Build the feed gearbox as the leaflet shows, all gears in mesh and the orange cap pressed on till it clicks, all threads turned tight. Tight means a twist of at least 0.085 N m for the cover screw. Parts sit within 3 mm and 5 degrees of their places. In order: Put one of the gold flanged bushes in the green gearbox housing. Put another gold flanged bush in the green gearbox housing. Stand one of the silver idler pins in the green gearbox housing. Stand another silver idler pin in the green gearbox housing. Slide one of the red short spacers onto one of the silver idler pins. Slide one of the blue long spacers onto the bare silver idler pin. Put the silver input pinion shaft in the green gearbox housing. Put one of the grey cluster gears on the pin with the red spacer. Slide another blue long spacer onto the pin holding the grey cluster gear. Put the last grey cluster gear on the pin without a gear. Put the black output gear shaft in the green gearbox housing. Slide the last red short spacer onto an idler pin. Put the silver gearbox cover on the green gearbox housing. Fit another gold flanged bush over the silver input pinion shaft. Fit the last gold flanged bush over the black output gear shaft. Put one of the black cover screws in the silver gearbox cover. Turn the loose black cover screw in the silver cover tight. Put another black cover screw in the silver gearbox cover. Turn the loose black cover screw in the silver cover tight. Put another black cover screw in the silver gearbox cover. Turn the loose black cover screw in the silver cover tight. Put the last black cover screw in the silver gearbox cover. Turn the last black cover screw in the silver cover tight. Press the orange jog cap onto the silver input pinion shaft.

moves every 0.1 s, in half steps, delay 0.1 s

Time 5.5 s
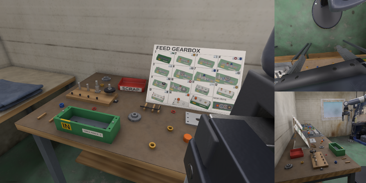C529 R522530255500600500400500508110e463448199

hold
B503501499
B509504497
B518508495
B528511492
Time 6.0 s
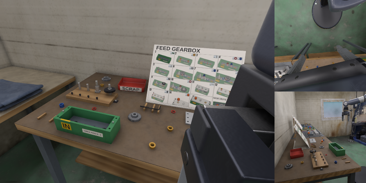C529 R522530257500600500400500509110e463448201

B536514489
B543518487
B550520485
B555522483
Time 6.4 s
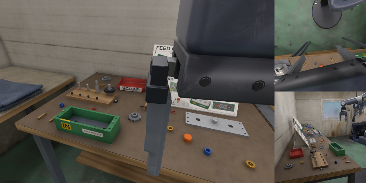C529 R520530272500600500401500513110e459448216

B558523482
B561525481
B563525481
B563525481
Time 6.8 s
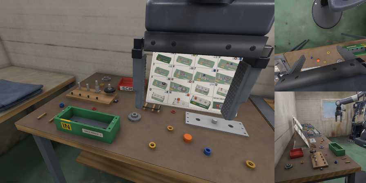C529 R517530296500600500402500518110e453448242

B561524482
B558523483
B552521484
B546519486
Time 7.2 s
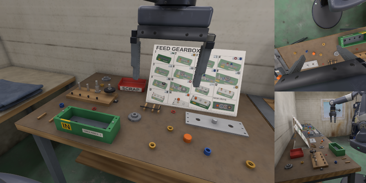C529 R516530317500600499403500523110e449448270

B539516488
B532513490
B523510493
B514506496
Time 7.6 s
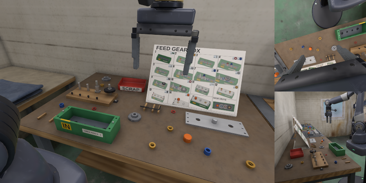C529 R515530335500600499404500527110e447448289

hold
hold
hold
hold
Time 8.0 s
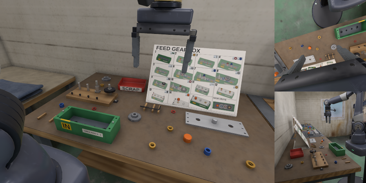C529 R515530336500600500404500527110e447448293

hold
E510506
E534520
E562535
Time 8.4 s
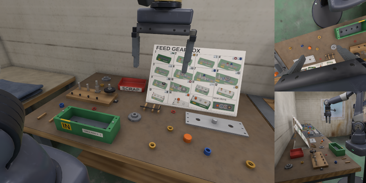C529 R515530336500600500404500527110e447448293

E578544
E571540
hold
hold
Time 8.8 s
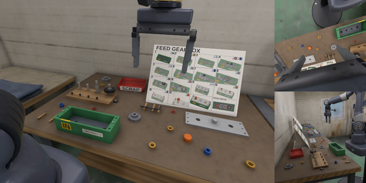C529 R515530336500600500404500527110e447448293

hold
hold
hold
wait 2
R501520497500526500500
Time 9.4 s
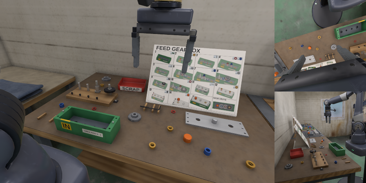C529 R515530336500600500404500527110e447448293

R500542496500550500460
R500556496500560500460
R500562496500566500460
R501566497500566500460
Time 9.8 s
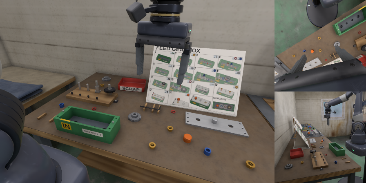C529 R515538336500600500417500555096e449448294

R501568497502566499460
R500572496502566499465
R500576496500566500500
R502582495500566500500
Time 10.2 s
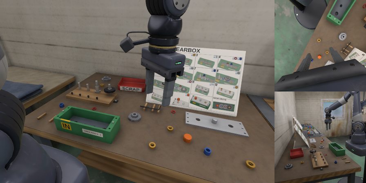C529 R516553335500600500454500589060e455449297

R502588495500566500500
R500592496500562500500
R499594498502556499500
R499584498501542497500
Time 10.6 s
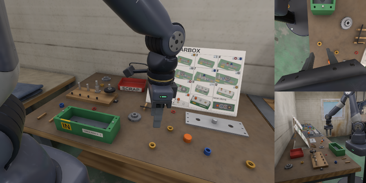C529 R516573334499600500502500600043e466453304

R501572497499528498500
R499550498500514500500
R499532498500506500500
R500520500
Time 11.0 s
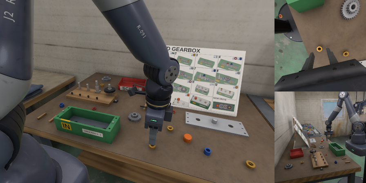C529 R516589334500600500526500597043e478458310

R500514500
hold
hold
hold
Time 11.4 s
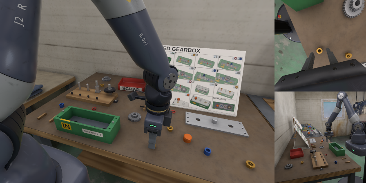C529 R516592334500600500526500596043e480460312

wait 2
R499508498
R499518496
R499520496500502500500
R499516498
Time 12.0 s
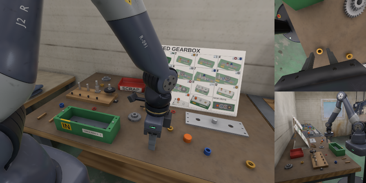C529 R516594333500600500526500597043e481461312

R499510498
hold
hold
R500498500500500500460
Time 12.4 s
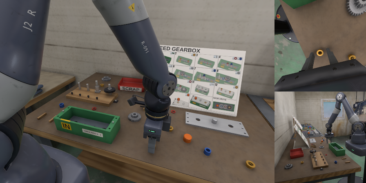C529 R516596333500600500527500596043e483462313

R500498500500500500460
R500500500500500500461
hold
hold
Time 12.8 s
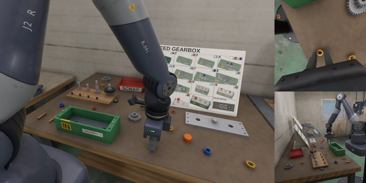C529 R516596333500600500527500596022e483462313

hold
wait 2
R499468498
R496436501
R485416510
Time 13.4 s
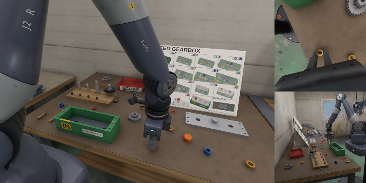C529 R516594333500600500527500596021e481460312

R469414520
R447424535
R429442543
R417456548
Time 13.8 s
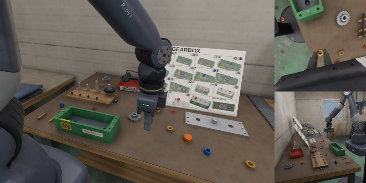C529 R509576337501600500527500596021e465452306

R411466548
R408476545
R402482541
R401486537
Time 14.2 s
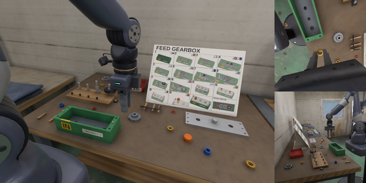C529 R490568347501600499527500596021e452449301

R399492531
R395498528
R398504523
R398512519
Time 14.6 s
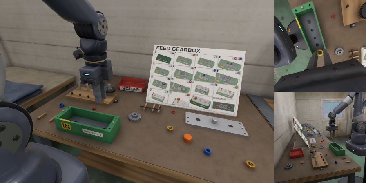C529 R468566354501600499527500596021e445448298

R399520514501500504500
R414528509
R434534505
R458536503
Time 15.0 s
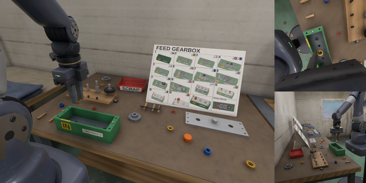C529 R447570357501600500527500596021e442449300

R483530500
R496522500
R500514500
hold
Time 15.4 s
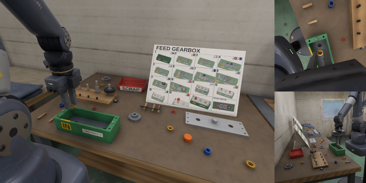C529 R441576357500600500527500596021e441450306

R501502497
hold
hold
hold
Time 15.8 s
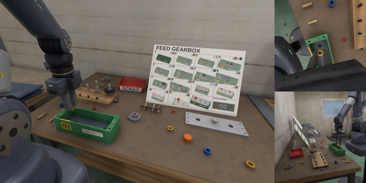C529 R441577357500600500527500596021e441450307

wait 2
R502514499
R501528497
R501538497
R501542497
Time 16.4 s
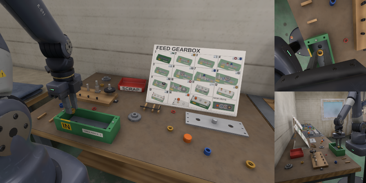C529 R441581357500600500527500596021e441450311

R502546499
R500544500
R500532500
R502520499
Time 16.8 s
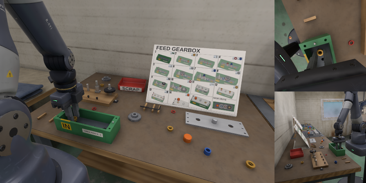C529 R441591357500600500527500596021e442454322

R501514497
R501514497
R502510499
hold
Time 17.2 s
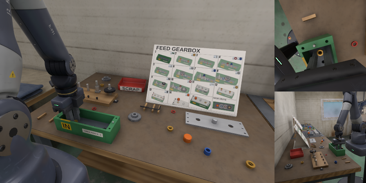C529 R441594357500600500527500596021e442456327

hold
R500502500500500500511
hold
hold
hold
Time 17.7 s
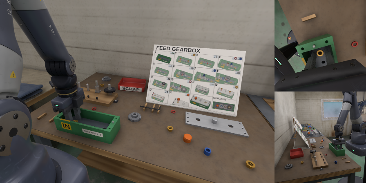C529 R441595357500600500527500596032e442456328

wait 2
R502468499
R502436499
R501416497
R499412503
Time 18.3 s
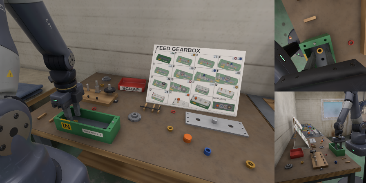C529 R441588357500600500527500596032e442453319

R496420523
R492436548500500500511
R491458574
R490476593
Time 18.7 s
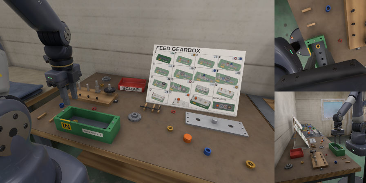C529 R440571362500600500527500596035e441449305

R493488601
R495496602
R498504603
R501508602
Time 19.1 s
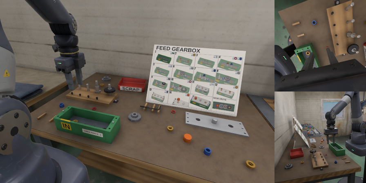C529 R438567384500600500527500596043e440453319

R505512600
R509516599
R513520598
R516522596502498499500
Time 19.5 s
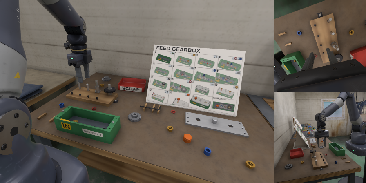C529 R438570406500600499527501596043e441462338

R520528595
R522534594
R524538589
R526542582
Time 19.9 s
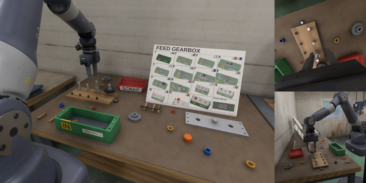C529 R442577428500600499526501596043e442475354

R523546568
R519546551
R513538529
R507528514
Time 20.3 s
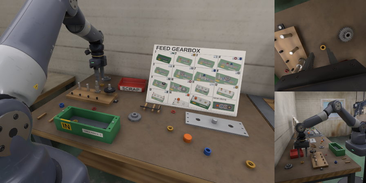C529 R446587444500600499526501596043e445492367

R504518505
R502512499
hold
R499500498
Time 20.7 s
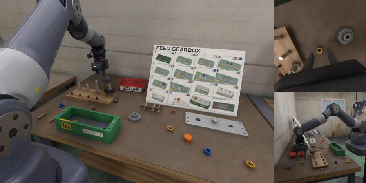C529 R447592446500600500526500596043e445496369

R500498500
hold
hold
hold
R501498497
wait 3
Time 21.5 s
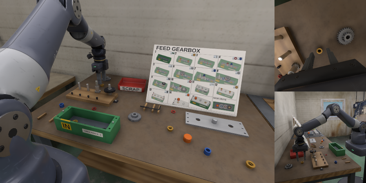C529 R447592446500600500526500596043e445496369

hold
R503496497
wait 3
R500508494
R501518491
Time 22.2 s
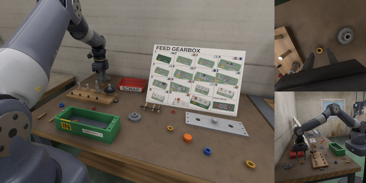C529 R447592446500600500526500596043e445496369

R501520491
R500516496
R501508497
hold
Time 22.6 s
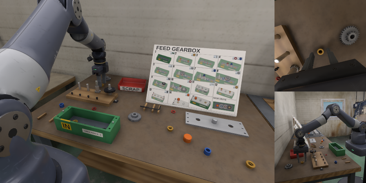C529 R447596445500600500526500596043e445497370

hold
R502498499500500500460
R500498500500500500460
R499498498500500500460
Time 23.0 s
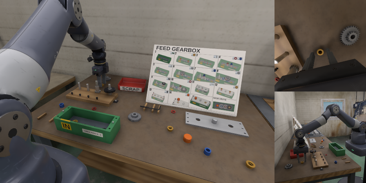C529 R447597445500600500526500596036e445497370

hold
hold
hold
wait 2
R501470497
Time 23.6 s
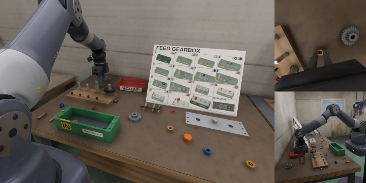C529 R447597445500600500526500596021e445497370

R504440494
R511426479
R519428459
R530438438
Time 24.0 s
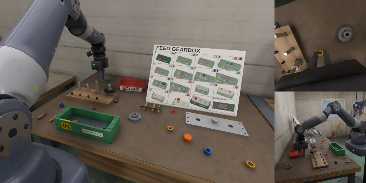C529 R448587443500600500526500596021e446490366

R537452420
R539462409
R538468407
R535474404
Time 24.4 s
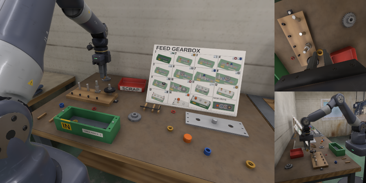C529 R456575427500600500526500596021e449474353

R532478403
R532482401
R529484400
R524488397
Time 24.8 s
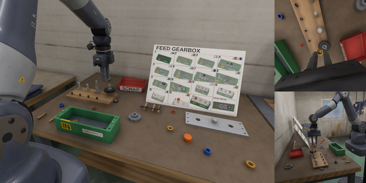C529 R463571406500600500526500596021e451462338

R522490398
R519492397
R517496396
R513500397
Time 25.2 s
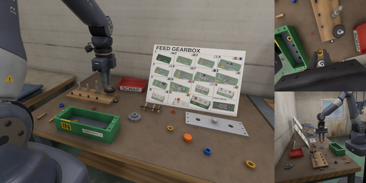C529 R469568384500600500526500596021e451454321

R511504398
R509510397
R506518402
R502532420
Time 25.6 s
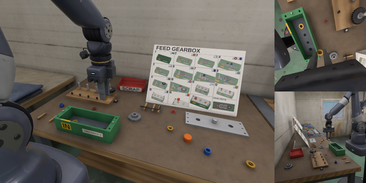C529 R471569361500600500526500596021e449450306

R501544444
R502556470
R501558491
R500548500
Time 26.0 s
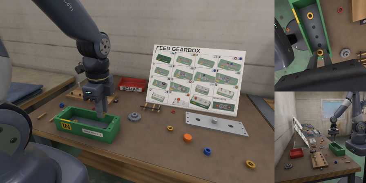C529 R472579348500600500526500597021e450450306

R500534500
R500520500
R500512500
R500506500
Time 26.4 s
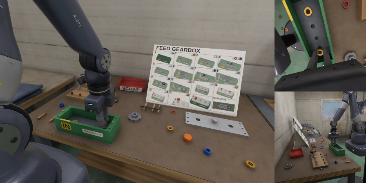C529 R472587348500600500526500597021e455452314

hold
hold
hold
hold
hold
R500500500
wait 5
R499512498
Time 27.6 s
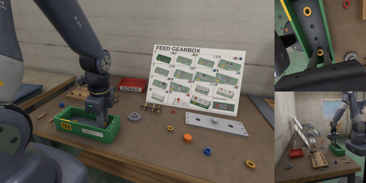C529 R472588349500600500526500596021e455453316

R499522498
R499520498
R499514498
R500514500
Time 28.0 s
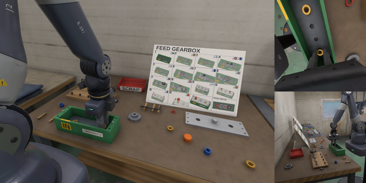C529 R472591348500600500526500596021e457454319

R500514500
R500510500
hold
hold
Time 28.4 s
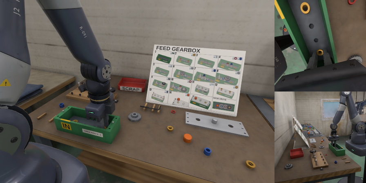C529 R471594348500600500526500596021e459456322

R500502500500500500511
hold
hold
hold
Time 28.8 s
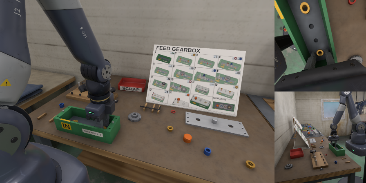C529 R471595349500600500526500596032e459456322

R501498497
hold
hold
hold
R500468500
